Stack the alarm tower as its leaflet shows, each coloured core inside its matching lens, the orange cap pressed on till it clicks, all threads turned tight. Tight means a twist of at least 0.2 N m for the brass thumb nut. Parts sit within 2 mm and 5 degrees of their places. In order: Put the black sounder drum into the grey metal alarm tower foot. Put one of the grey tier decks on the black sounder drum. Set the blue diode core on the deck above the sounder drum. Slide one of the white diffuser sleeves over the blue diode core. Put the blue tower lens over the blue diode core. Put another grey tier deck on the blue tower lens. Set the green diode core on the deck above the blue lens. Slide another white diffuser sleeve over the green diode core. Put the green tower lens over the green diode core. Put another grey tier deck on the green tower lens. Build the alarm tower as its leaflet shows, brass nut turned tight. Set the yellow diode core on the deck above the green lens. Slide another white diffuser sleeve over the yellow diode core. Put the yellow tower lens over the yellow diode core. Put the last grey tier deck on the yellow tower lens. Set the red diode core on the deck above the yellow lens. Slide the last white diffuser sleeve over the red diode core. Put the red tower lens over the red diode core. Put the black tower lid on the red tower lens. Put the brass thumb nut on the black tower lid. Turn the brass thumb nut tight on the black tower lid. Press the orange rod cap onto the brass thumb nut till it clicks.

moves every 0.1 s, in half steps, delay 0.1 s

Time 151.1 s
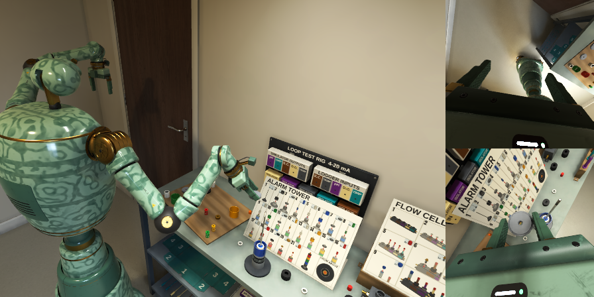C527 R541656460567574497495501400049e459661426 L336609618500600501592500460110e283572573

R534490408500510498500
R522514434
R510526467498502500500
R503520490
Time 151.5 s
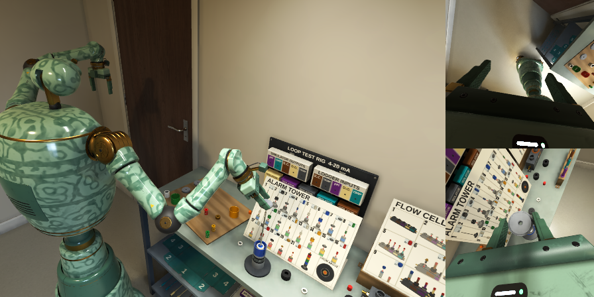C527 R547653442566574492487501401049e460659423 L337609618500600501592500460110e283572573

hold
hold
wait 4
R498502500
hold
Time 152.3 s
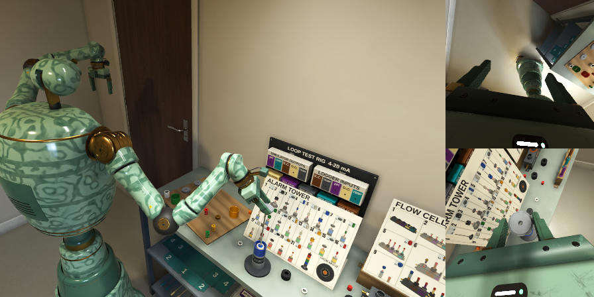C527 R548656441566574491486500401049e459659423 L337609618500600501592500460110e283572573

R500500500
hold
hold
R500506500
R498512500
